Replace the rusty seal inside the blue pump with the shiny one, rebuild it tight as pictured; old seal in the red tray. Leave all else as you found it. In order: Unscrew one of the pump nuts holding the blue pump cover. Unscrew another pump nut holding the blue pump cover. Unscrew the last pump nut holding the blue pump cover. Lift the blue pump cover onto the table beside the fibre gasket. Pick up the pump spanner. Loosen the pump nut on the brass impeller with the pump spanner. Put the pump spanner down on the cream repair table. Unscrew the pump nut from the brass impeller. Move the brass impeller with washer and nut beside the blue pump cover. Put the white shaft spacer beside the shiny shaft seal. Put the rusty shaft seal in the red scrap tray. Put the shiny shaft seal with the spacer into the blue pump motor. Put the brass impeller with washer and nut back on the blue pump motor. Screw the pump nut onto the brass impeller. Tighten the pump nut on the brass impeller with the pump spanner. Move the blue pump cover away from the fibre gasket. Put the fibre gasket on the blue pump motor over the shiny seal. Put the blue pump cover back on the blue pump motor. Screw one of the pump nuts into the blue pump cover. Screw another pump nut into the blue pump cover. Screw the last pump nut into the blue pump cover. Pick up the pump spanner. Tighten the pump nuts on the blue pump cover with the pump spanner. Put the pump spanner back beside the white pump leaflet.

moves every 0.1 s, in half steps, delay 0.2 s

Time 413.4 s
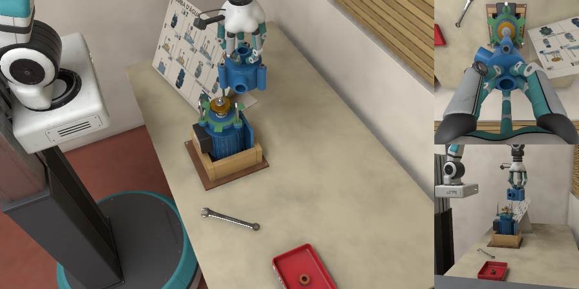C552 R501650437500600500554500584029t500478646i521494646m513518646r486519646l479493646e412539421

R432490475
R434490474498500501500
R448498479
R468504488
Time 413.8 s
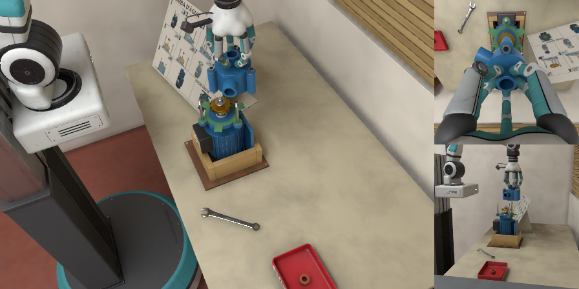C552 R493650434500600500555500584029t500478646i521494646m513518646r486519646l479493646e404537420

R485506494
R493504496
Rt500525485m479473476r520471476
hold
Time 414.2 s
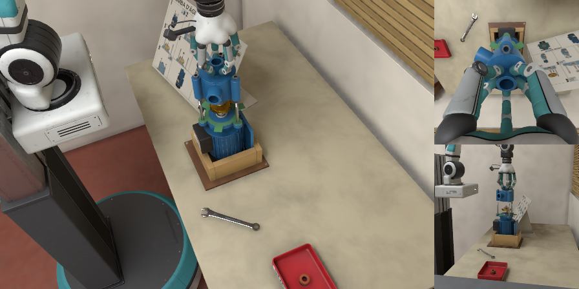C552 R485652431499600499555501584029t500478646i521494646m513518646r486519646l479493646e399536419

hold
hold
hold
R499496498
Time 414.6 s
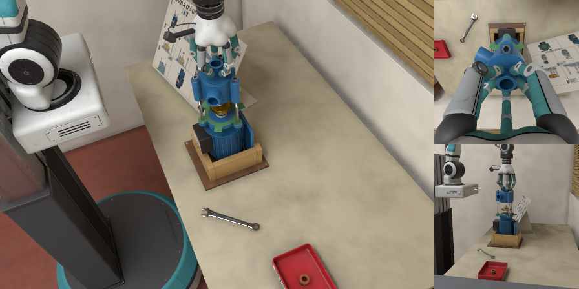C552 R484653431499600499555502584029t500478646i521494646m513518646r486519646l479493646e399536419

R499500498
R499502498
R498500500
R498500500
R498500500
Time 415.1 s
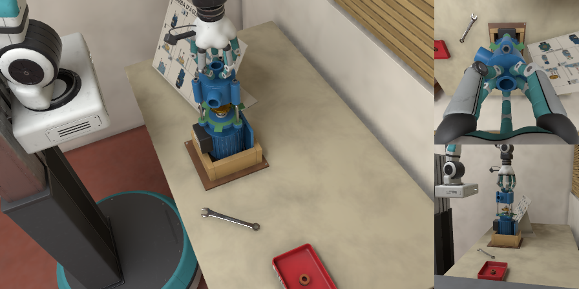C552 R485655430499600499555502584029t500478646i521494646m513518646r486519646l479493646e400536419

R499498498
R499494498
hold
hold
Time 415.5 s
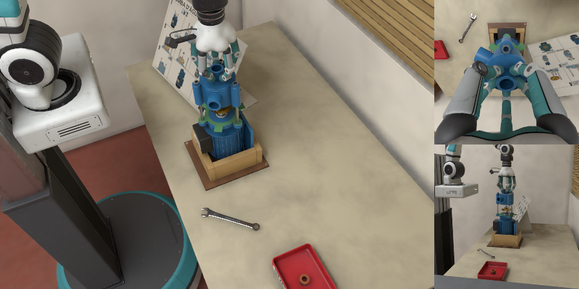C552 R485657431499600498555502584029t500478646i521494646m513518646r486519646l479493646e402537419

Ri464507474r521472476
R498498500
R498516500
R499528498
R499532498
R496530499
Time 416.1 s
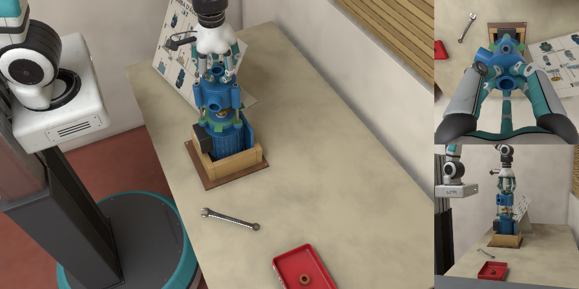C552 R485659431499600498555502584029t500478646i521494646m513518646r487519646l479493646e403537419

R496528499
R499520498
R499510498
R498502500
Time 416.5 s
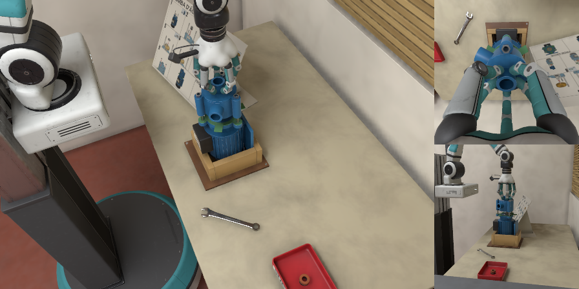C552 R485668431499600498555502584029t500478646i521494646m513518646r487519646l479493646e409538420

R498500500m479473475r519471476
R498502500
R498502500
R498498500
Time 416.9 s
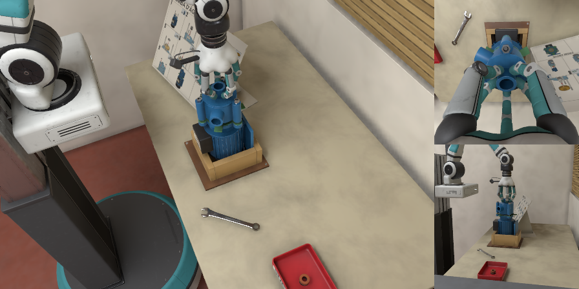C552 R485672431499600499555502584029t500478646i521494646m513518646r487519646l479493646e412539420

R499494498
hold
hold
R498500500t500523486i468508477m481475479r518473479l531510479
